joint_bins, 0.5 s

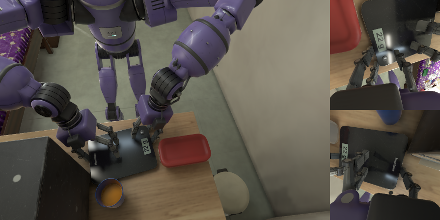R joints 119 73 -94 118 -93 53 -110, 573 -66 34, 25 28 -93, 9 -96 -26, 97. L joints -38 145 59 111 117 -44 61, 524 82 36, 8 -32 -94, 11 -94 32, 57. Torso joints 431. Camera 830 75 664, -52 14 -84, 18 98 5

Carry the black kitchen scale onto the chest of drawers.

126 127 127 127 126 126 128 189 125 129 128 128 126 131 129 109 128
